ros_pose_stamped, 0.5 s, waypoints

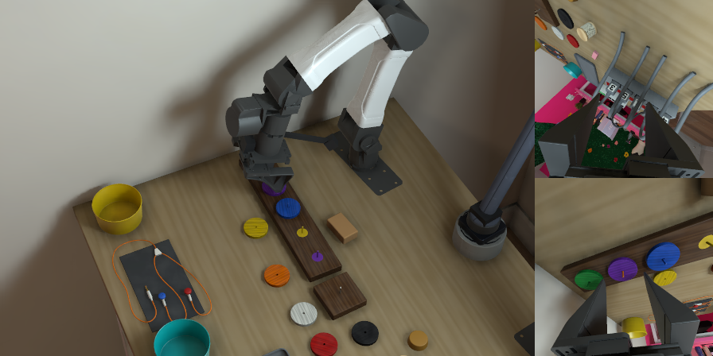R 270 -328 51, 24 -7 -97, 30 96 0, 62. L 302 336 143, 58 -41 -71, 14 90 -41, 75. Camera 939 675 1433, -36 -55 -75, -84 55 0
right_pose: {position: {x: 0.2699, y: -0.3281, z: 0.0513}, orientation: {x: 0.148, y: 0.981, z: -0.017, w: 0.126}}
right_gripper: {position: 0.0621}
left_pose: {position: {x: 0.3017, y: 0.3361, z: 0.1433}, orientation: {x: -0.002, y: 0.923, z: -0.223, w: 0.312}}
left_gripper: {position: 0.0750}

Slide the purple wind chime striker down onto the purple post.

right_pose: {position: {x: 0.2708, y: -0.3291, z: 0.0342}, orientation: {x: 0.152, y: 0.979, z: -0.020, w: 0.131}}
right_gripper: {position: 0.0390}
